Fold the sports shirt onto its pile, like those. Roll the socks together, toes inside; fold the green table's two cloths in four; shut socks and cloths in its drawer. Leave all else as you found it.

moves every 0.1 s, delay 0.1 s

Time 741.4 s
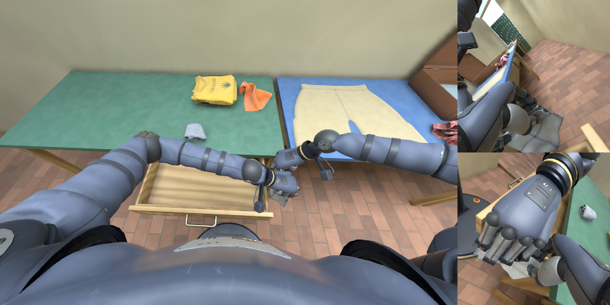C558 R556645316513599499401513505000t516543622i521558625m504558624r487554622l472557609e630560274 L555645294526597499404526505003t516458622i521440625m504440624r487444621l473442610e442590311 E503558

hold
hold
hold
hold
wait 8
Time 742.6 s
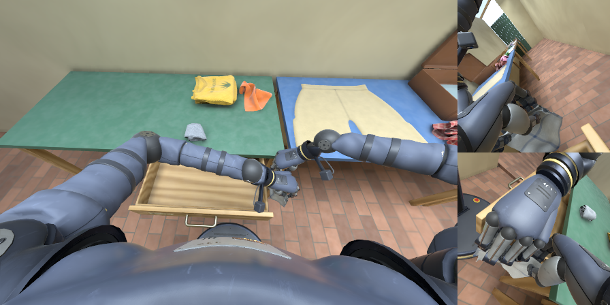C558 R556645316513599499401513505000t516543622i521558625m504558624r487554622l472557609e630560274 L555645294526597499404526505003t516458622i521440625m504440624r487444621l473442610e442590311 E503558

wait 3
R495501501500500499500 L494501501
R489503502e494498512 L489503501
R486504502e492500514 L487504502
R487504502500500499500 L487504502
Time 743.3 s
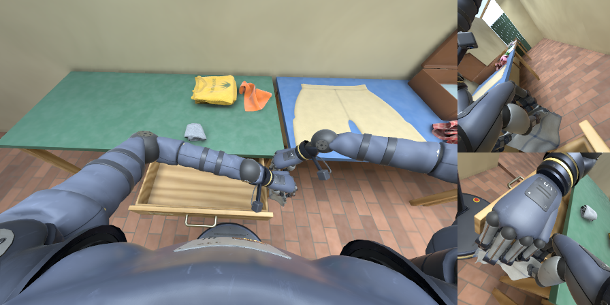C558 R554645317514599499401514505000t516543622i521558625m504558624r487554622l472557609e628560276 L553645294526597499404526505003t516458622i521440625m504440624r487444621l473442610e439590311 E503558

R488504502500500499500 L487504502
R488503502 L488504502
R487503502500500499500 L488504502e490495501
R486504502 L487503502
